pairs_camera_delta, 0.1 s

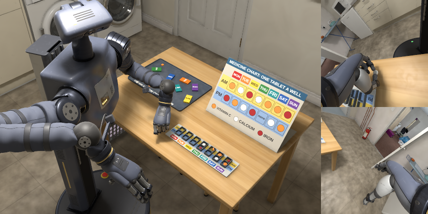R -88 232 1008, 0 74 67, 95 22 -24, 96, tips 15 -12 123, 21 106 124, 4 106 125, -13 107 122, -28 104 102. L -9 117 1662, 0 74 67, 25 -65 72, 3, tips 17 -33 106, 19 -59 108, 7 -44 66, -10 -42 59, -21 -40 54. Base. Camera 1236, 0 -74 -67

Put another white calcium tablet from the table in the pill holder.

R: position x=+0 y=+0 z=+0 | L: position x=+51 y=+17 z=-19 rotation rx=+0.0 ry=-10.8 rz=-9.7 grip=-3 thumb thumb_x=+0 thumb_y=-3 thumb_z=-1 index index_x=+0 index_y=+3 index_z=-1 middle middle_x=+0 middle_y=+0 middle_z=+0 ring ring_x=+0 ring_y=+1 ring_z=+1 little little_x=+0 little_y=+0 little_z=+0 | base forward=+0 left=+0 turn_left=+0.0
